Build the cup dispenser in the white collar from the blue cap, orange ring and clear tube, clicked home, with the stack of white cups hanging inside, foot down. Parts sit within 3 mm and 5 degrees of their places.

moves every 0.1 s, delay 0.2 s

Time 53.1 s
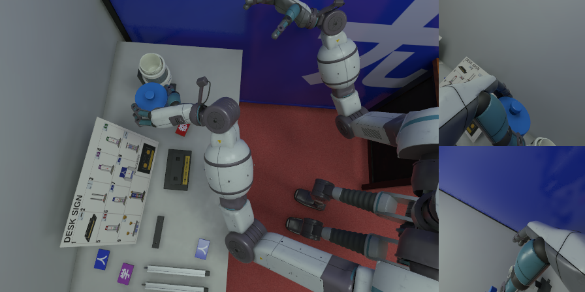C578 R535682396419487443443497582119t521486652i530630654m506630655e644768336 L446691337448552568580503560093t521497653i529383654m506383654e523729227

L490506556501504500500e479458520
L489508551501503500500e477453516
L491511539e483461513
L494512526501502500500e489473508
L497510512e494488502
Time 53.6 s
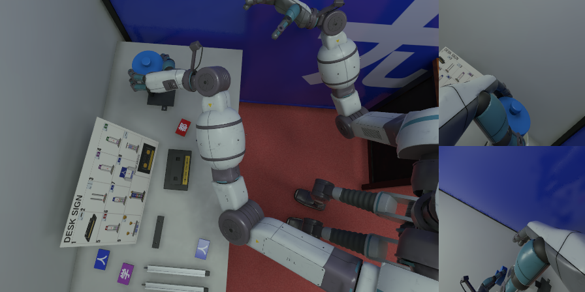C578 R535682396419487443443497582119t521486652i530630654m506630655e644768336 L442694363451551570583503556093t521497653i529383654m506383654e516713238

L498504503
L499502499500501499500
hold
hold
L500507501499500499500e497495499
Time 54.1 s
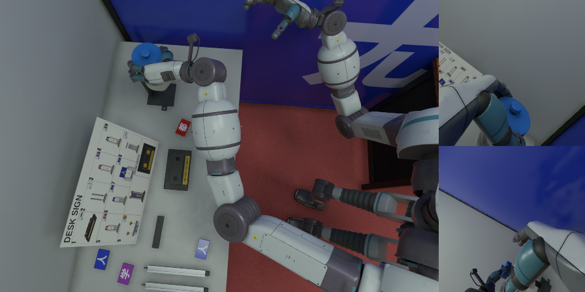C578 R535682396419487443443496582119t521486652i530630654m506630655e644768336 L440697370452551572584503554093t521497653i529383654m506383654e513706240

L499512503e494490498
L499514502e495493498
L500512501
L500508500
L500506500
